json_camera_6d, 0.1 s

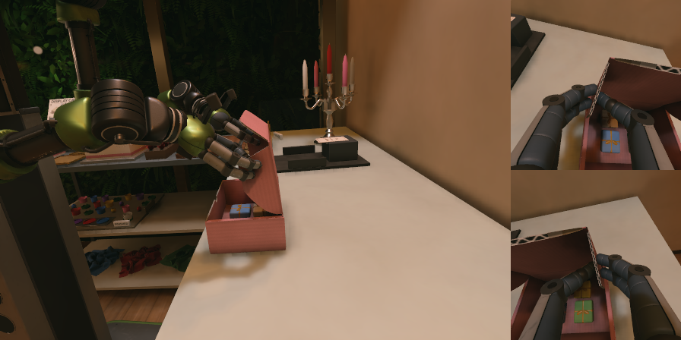R -8 -8 514, 86 47 18, -3 41 -91, 0, tips 0 -5 144, 12 8 146, -12 12 146. L -1 -76 726, 86 51 8, -3 21 -98, 0, tips 0 7 143, 12 -5 145, -12 -11 145. Base. Camera 331, -8 -95 -31
{"right": {"position": [-0.008, -0.008, 0.514], "rotation": [0.506, -0.781, -0.366, -0.033, 0.406, -0.913], "gripper": 0.000, "thumb": [0.000, -0.005, 0.144], "index": [0.012, 0.008, 0.146], "middle": [-0.012, 0.012, 0.146]}, "left": {"position": [-0.001, -0.076, 0.726], "rotation": [0.512, -0.836, -0.199, -0.033, 0.212, -0.977], "gripper": 0.000, "thumb": [0.000, 0.007, 0.143], "index": [0.012, -0.005, 0.145], "middle": [-0.012, -0.011, 0.145]}, "base": [0.000, 0.000, 0.000]}

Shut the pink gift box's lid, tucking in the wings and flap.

{"right": {"position": [-0.011, -0.008, 0.522], "rotation": [0.479, -0.796, -0.370, -0.032, 0.405, -0.914], "gripper": 0.000, "thumb": [0.000, 0.009, 0.136], "index": [0.012, -0.007, 0.139], "middle": [-0.012, -0.001, 0.141]}, "left": {"position": [-0.005, -0.071, 0.721], "rotation": [0.485, -0.851, -0.201, -0.036, 0.210, -0.977], "gripper": 0.000, "thumb": [0.000, -0.004, 0.138], "index": [0.012, 0.006, 0.140], "middle": [-0.012, -0.001, 0.141]}, "base": [0.000, 0.000, 0.000]}
